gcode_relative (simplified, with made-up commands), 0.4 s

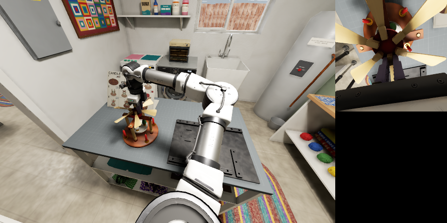R 683 268 1034, 2 1 -100, 100 0 2, 11. Base. Camera 252 18 1441, 73 16 -66, 21 -98 0

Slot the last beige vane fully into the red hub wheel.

G91 G1 X1.0 Y0.3 Z-0.4 A0.0 B0.5 C0.0 S25.9
